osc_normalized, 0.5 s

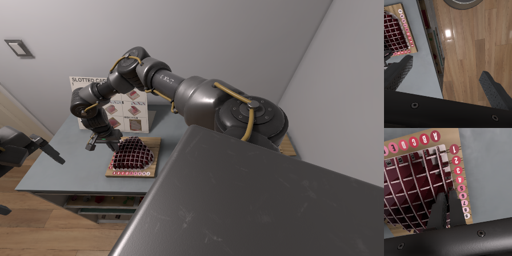R 592 -307 92, 0 0 -100, 92 40 0, 7. L 454 -55 394, 0 0 -100, 0 100 0, 110. Base. Head -66 49. Camera 82 -71 732, 27 -60 -75, -91 -41 0

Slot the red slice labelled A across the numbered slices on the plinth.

[-0.146, 0.023, 0.539, -0.001, 0.002, 0.000, -0.13, 0.000, 0.000, 0.000, 0.000, 0.000, 0.000, -1.00, 0.000, 0.000, 0.000, 0.000, 0.000]
